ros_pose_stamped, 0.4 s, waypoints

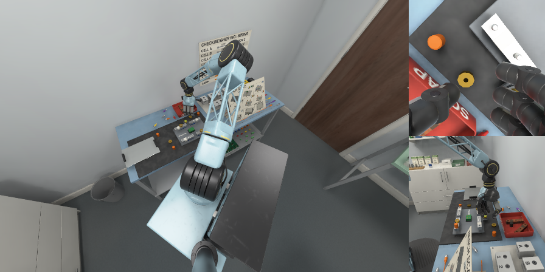R 506 -550 110, 0 1 -100, -29 96 1, 37, tips 0 -32 176, 30 29 178, 0 29 178, -30 29 178. Base. Camera -24 141 968, 28 -50 -82, -87 -50 0
pose: {position: {x: 0.5061, y: -0.5501, z: 0.1103}, orientation: {x: -0.145, y: 0.989, z: 0.004, w: 0.000}}
gripper: {position: 0.0375}
thumb: {thumb_x: 0.0000, thumb_y: -0.0318, thumb_z: 0.1759}
index: {index_x: 0.0303, index_y: 0.0294, index_z: 0.1781}
middle: {middle_x: 0.0000, middle_y: 0.0290, middle_z: 0.1780}
ring: {ring_x: -0.0303, ring_y: 0.0290, ring_z: 0.1779}
base: {forward: 0.0000, left: 0.0000, turn_left: 0.000}

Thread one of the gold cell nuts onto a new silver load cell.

pose: {position: {x: 0.5289, y: -0.5639, z: 0.0878}, orientation: {x: 0.007, y: 1.000, z: -0.001, w: 0.001}}
gripper: {position: 0.0376}
thumb: {thumb_x: 0.0000, thumb_y: -0.0321, thumb_z: 0.1762}
index: {index_x: 0.0303, index_y: 0.0299, index_z: 0.1781}
middle: {middle_x: 0.0000, middle_y: 0.0295, middle_z: 0.1787}
ring: {ring_x: -0.0303, ring_y: 0.0296, ring_z: 0.1787}
base: {forward: 0.0001, left: -0.0001, turn_left: 0.000}
